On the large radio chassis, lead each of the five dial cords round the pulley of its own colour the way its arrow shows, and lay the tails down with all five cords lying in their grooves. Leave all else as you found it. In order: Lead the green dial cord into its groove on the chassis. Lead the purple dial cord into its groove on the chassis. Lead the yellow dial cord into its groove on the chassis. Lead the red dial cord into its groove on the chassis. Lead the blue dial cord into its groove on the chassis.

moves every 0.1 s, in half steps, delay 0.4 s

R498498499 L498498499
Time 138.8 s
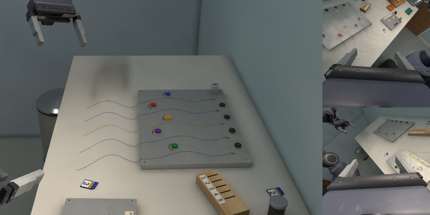C530 R443594378526542587584534458110e362530338 L438599498538561430426475438110e367526489

hold
L505502498501500498500
L515506495501498496500
L525510490501498496500
L535512485504496495500
L545516480504494495500
L554518474505492493500
L561518471503492491500
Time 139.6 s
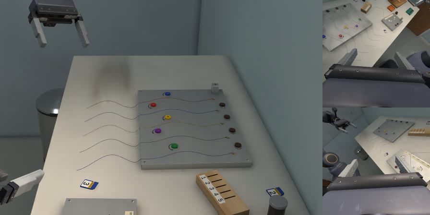C530 R443594377526542587584534458110e362530338 L441600497540561431426477437110e368526490

L568518465503490491500
L572520458503488491500
L572520451501486490500
L572516447501484490500e515510522
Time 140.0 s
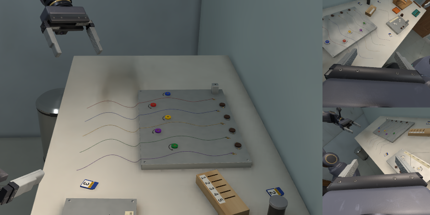C530 R443594377526542587584534458110e362530338 L450603493545561434428481433110e369527492

L569514442501482490500e514512526
L570512436501478490500e515514529
L563510429498476493500e519516530
L549504433498476495500e518516528
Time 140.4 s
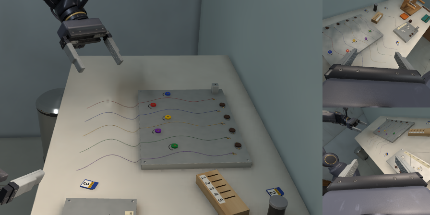C530 R443594377526542587584534458110e361530338 L466608483555558440433487427110e374529497

L538502435498476495500e518516528
L527500437499476497500e517518529
L515498440497474501500e516520531
L504494446497474501500
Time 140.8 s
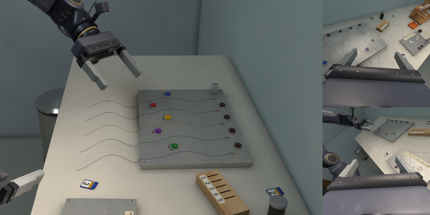C530 R443594377526542587584534458110e361530338 L480611469566555449445490417110e378532503

L491492452499476504500
L481490459501476504500e514520526
L471488462502476505500e514522526
L464490475502478507500e514526533
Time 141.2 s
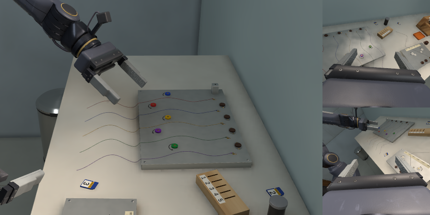C530 R443594377526542587584534458110e361530338 L484611457574554461460489409110e381536510

L458486481504480508500e513524528
L455486490506480506500e513524528
L450486497506480506500e512524526
L450486503507482505500e509522522
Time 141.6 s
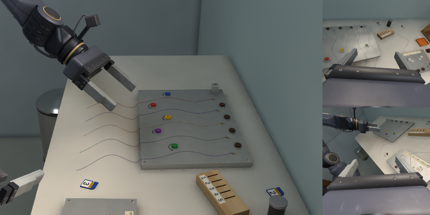C530 R443594377526542587584534458110e361530338 L479609449577558474476488404110e384541515

L451484508507484505500e508520520
L454486511508486503500e509518518
L459486515508488503500e507516515
L460488516508488503500e506514513
